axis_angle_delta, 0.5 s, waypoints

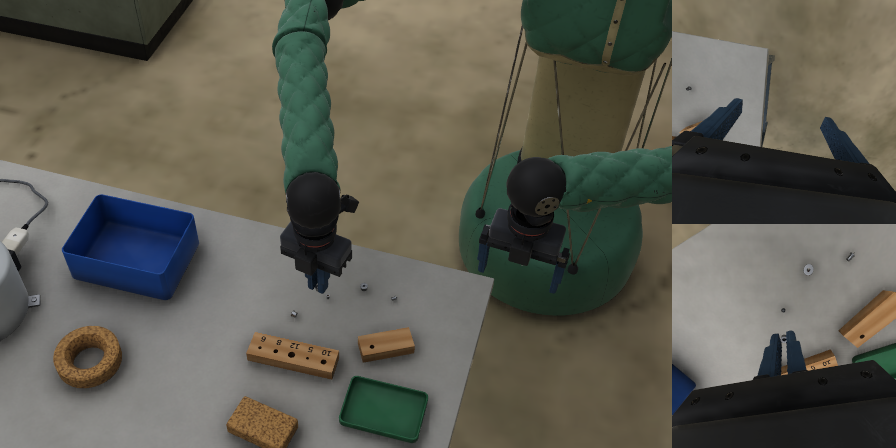R 1026 -288 70, 0 0 -100, 9 100 0, 9. L 920 30 119, 0 0 -100, 0 100 0, 110. Camera 1877 125 1286, -61 -27 -75, -38 92 -2

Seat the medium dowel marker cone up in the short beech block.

right position: 4.2 9.0 0.2; rotation: -0.33 0.94 0.03 0.3; gripper: 0.6
left position: 0.0 0.0 0.0; rotation: -0.94 -0.25 -0.25 0.1
